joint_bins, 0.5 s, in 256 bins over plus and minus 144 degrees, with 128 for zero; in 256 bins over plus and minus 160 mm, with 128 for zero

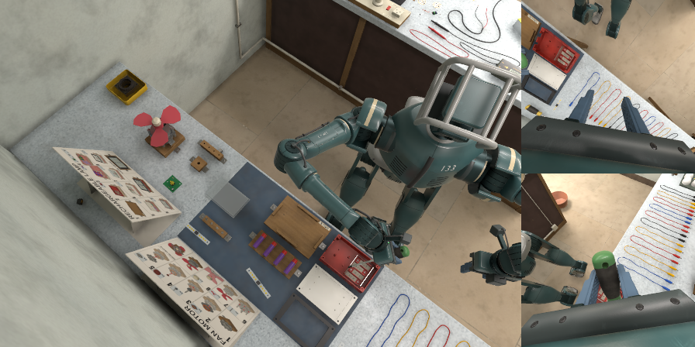R joints 109 34 -93 100 -48 62 -58, 413 12 300, -13 64 -75, 89 41 19, 33. L joints 126 48 -91 103 120 -107 -111, 389 210 366, 0 -2 -100, -17 98 -2, 50. Torso joints 366. Base. Camera 781 -263 1422, -36 -17 -92, -42 91 0

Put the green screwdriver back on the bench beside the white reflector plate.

131 111 122 116 118 139 118 0 129 132 125 129 127 128 124 116 128 128 128 128
